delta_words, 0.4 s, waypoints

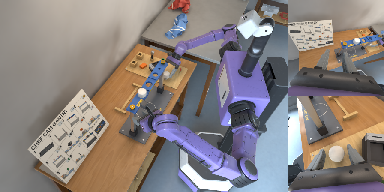R 172 1249 1219, -48 70 -53, -74 0 67, 70. L -8 863 584, -47 64 61, 80 0 61, 42. Camera 1269, 1 78 63, 100 -1 0

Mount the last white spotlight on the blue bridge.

R down 7 away 1 tipaway 0 L right 0
